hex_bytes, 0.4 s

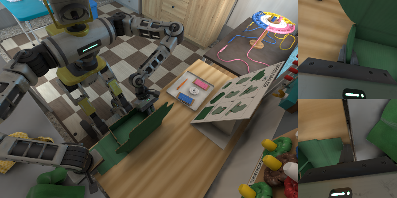R -187 674 103, 1 100 -2, -68 -1 -73, 0. L 62 666 358, 43 79 -44, -71 0 -70, 9. Base. Camera 687, 5 82 57, 100 -6 0

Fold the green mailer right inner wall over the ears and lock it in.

7EA7DF7BB829A4D81EFFF800800800800800800EF2800800800
